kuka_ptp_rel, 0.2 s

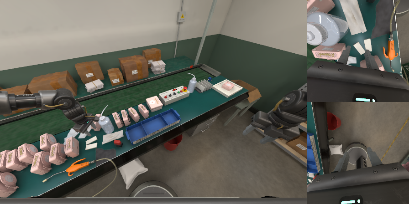R joints 139 74 -134 136 -84 12 5, 335 -446 308, 0 0 -100, -60 -80 0, 56. L joints 94 53 -123 105 -61 -5 37, 461 402 129, 0 0 -100, -98 22 0, 44. Torso joints 792. Base. Head 0 46. Camera 130 0 739, 70 0 -72, 0 -100 0

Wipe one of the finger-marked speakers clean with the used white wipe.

R: PTP_REL {A1 0.06, A2 -0.03, A3 0.04, A4 0.16, A5 -0.02, A6 0.04, A7 0.18}
L: PTP_REL {A1 -0.12, A2 2.06, A3 -0.19, A4 -8.39, A5 0.46, A6 4.01, A7 -8.22}
